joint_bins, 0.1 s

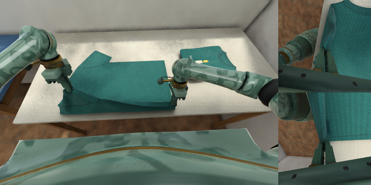R joints 53 43 -78 105 110 -111 5, 328 -199 875, -33 0 -95, 95 1 -33, 6. L joints 50 53 -51 105 135 -142 10, 377 304 987, -31 -1 -95, 95 0 -31, 5. Torso joints 408. Base. Camera 108 -3 1425, 46 -2 -89, -5 -100 0

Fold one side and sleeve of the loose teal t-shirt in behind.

129 125 128 121 132 126 125 17 128 121 129 118 120 127 123 16 128 128 128 128
